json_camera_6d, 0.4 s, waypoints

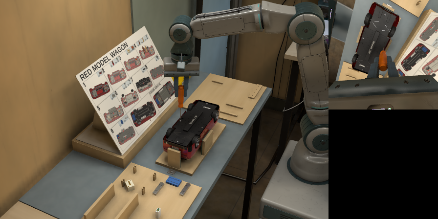R 54 -56 1434, 1 82 57, -100 3 -3, 17. Camera 983, -2 -82 -57
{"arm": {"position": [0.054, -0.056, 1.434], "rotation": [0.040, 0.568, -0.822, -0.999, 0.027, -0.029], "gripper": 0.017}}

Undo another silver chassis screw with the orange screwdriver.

{"arm": {"position": [0.053, -0.056, 1.433], "rotation": [0.781, 0.354, -0.514, -0.624, 0.448, -0.640], "gripper": 0.000}}
